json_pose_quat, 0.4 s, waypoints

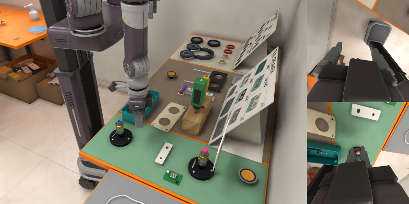R 299 -388 915, 1 -1 -100, 11 -99 1, 19. L 183 399 1052, 0 0 -100, 0 -100 0, 94. Base. Camera 461 -959 1462, -15 77 -61, 98 20 0
{"right": {"position": [0.299, -0.388, 0.915], "rotation": [0.005, 0.999, 0.054, 0.006], "gripper": 0.019}, "left": {"position": [0.183, 0.399, 1.052], "rotation": [0.001, -1.000, 0.000, 0.001], "gripper": 0.094}, "base": [0.000, 0.000, 0.000]}

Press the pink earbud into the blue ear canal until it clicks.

{"right": {"position": [0.221, -0.379, 0.928], "rotation": [0.004, 0.998, 0.055, 0.003], "gripper": 0.000}, "left": {"position": [0.182, 0.399, 1.052], "rotation": [0.000, -1.000, 0.000, 0.001]}}
